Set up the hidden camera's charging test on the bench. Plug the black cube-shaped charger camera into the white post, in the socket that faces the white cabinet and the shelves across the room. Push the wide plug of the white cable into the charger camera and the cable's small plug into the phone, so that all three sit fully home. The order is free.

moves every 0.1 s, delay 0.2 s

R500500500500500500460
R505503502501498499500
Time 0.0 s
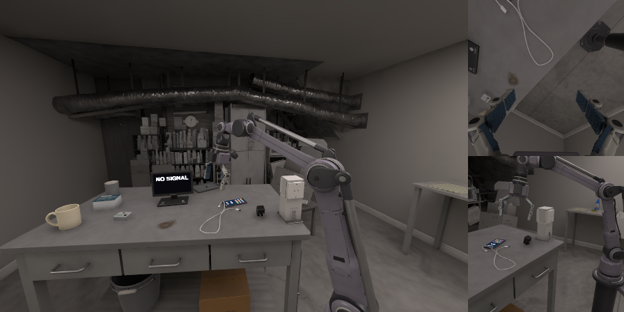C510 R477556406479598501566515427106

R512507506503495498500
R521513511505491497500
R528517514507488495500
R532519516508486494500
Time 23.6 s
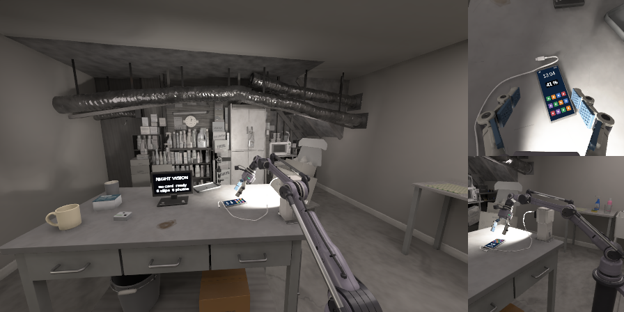C510 R501596477445583493489502599093

hold
R500500500500500500500
hold
hold
R498506502
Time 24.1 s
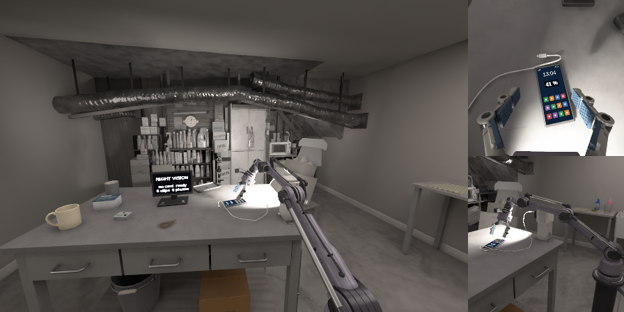C510 R501599478444582489482500598093

R496513504500499500500
R494519505
R494521505500499500500
R495518505500499500500
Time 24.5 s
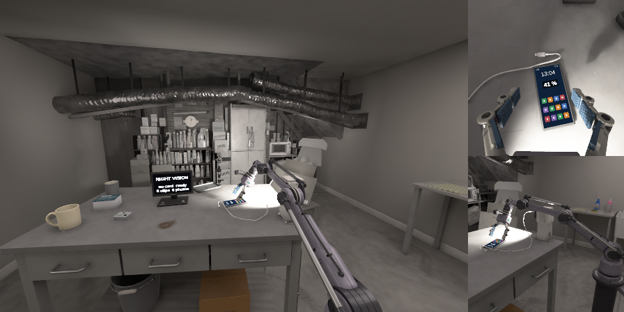C510 R500603479444582489481500598093

R496513504
R498507502500499500500
R499504501
hold
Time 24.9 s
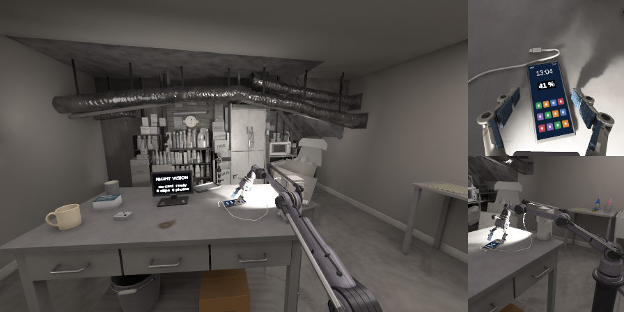C510 R498610481444582488480500598093

R500501500
hold
hold
R501500499500499500485
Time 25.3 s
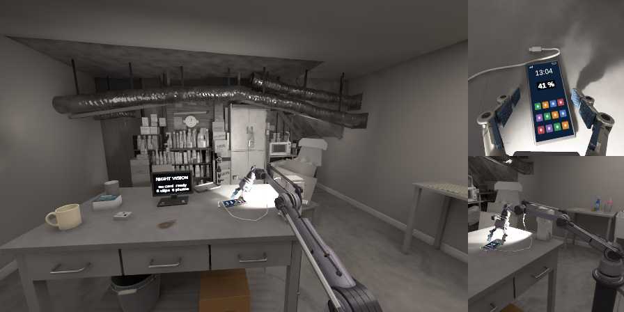C510 R498611481444582488479500598093

R502500496
R504500493500498500500
R506500490500496500500
R507500488500495500500
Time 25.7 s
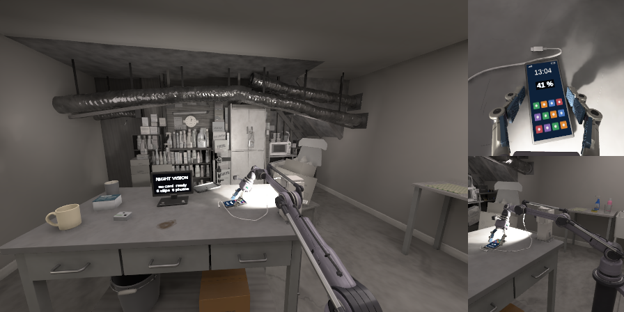C510 R498611480444582487478500598078

R507500487500495500500
R507500488500496499500
R506500490500497499500
R503499493500497500500
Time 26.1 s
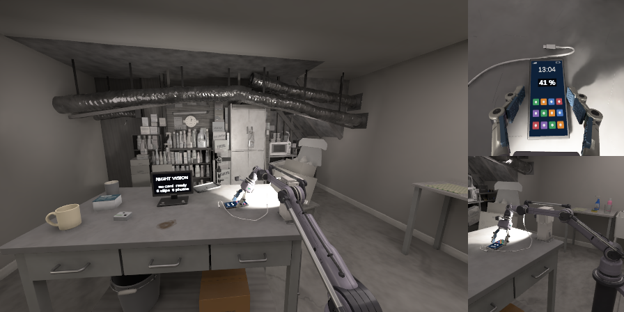C510 R501611475445582483471500596078

R502500496
hold
hold
hold
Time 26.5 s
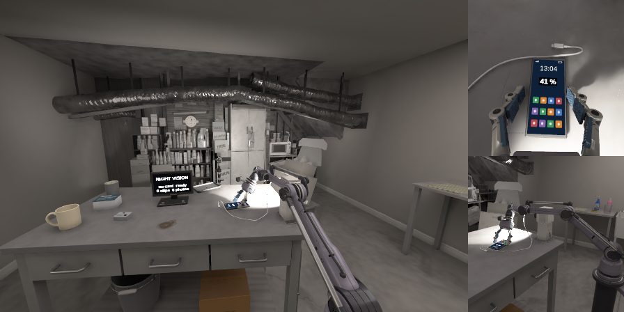C510 R503611473446582482468500595078

R500500500500500500460
R500500500500500500460
R500500500500500500460
R500500500500500500460
R500500500500500500490
R500500500500500500490
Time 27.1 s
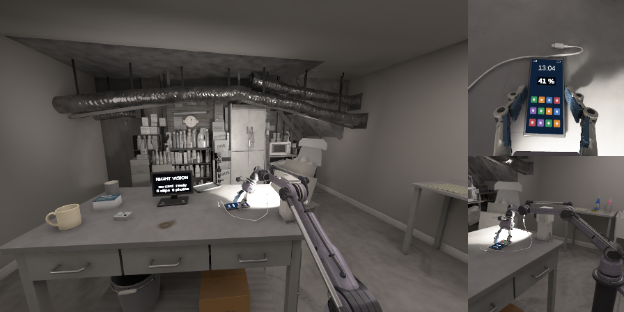C510 R503611473446582482468500595071

R500500500500500500490
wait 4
R500488499
R500477497500502500500
R499474494500510500500
R497477490500520500500
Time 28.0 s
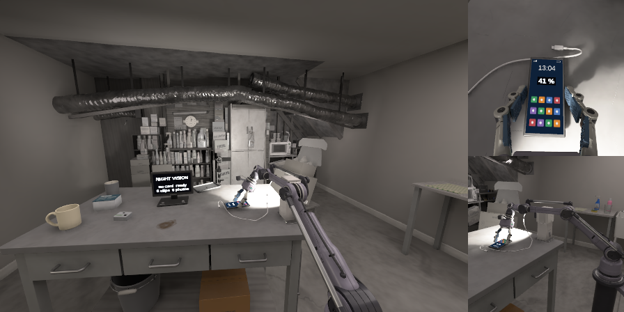C510 R503607472446582482468500595071

R497484487500528500500
R497490486500533500500
R497493486500534500500
R498494485500534500500
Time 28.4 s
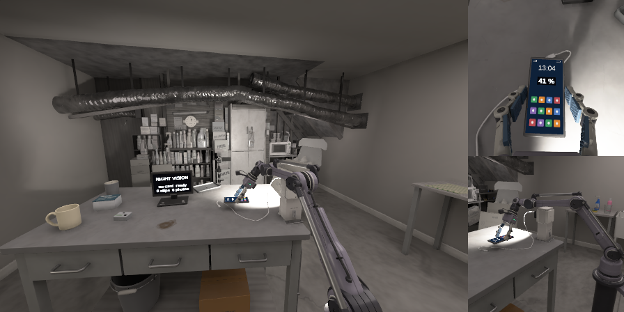C510 R502599467443582504508500600071

R499495483500534500500
R501496482500535500500
R503498480499535500500
R504499477499535500500
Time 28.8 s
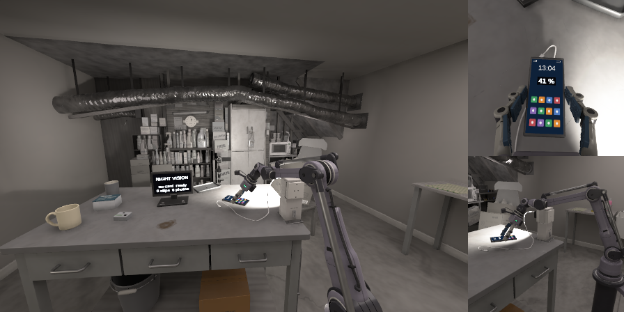C510 R501597461451582529550499586071

R505499476500535500500
R505499476500535500500
R506499476500535501500
R507500476500535500500
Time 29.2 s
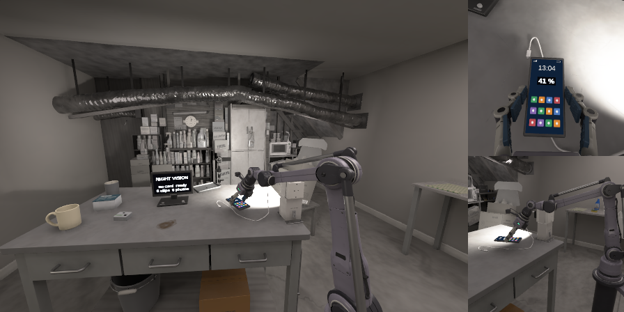C510 R503597451472582550587499550071

R509501477500535500500
R511501478500535500500
R514501478500535501500
R515501479499535501500
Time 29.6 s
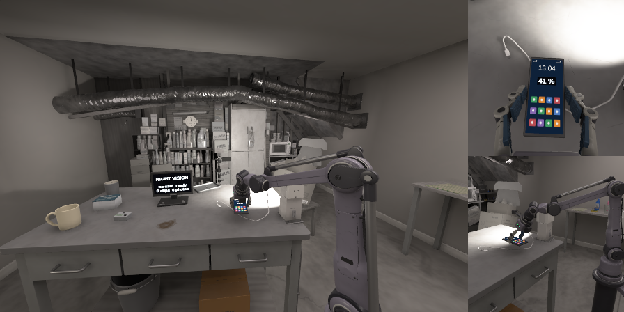C510 R507597441500582558600500500071

R516502479499535500500
R516502478500535500500
R518503478500535500500
R521504480499535500500
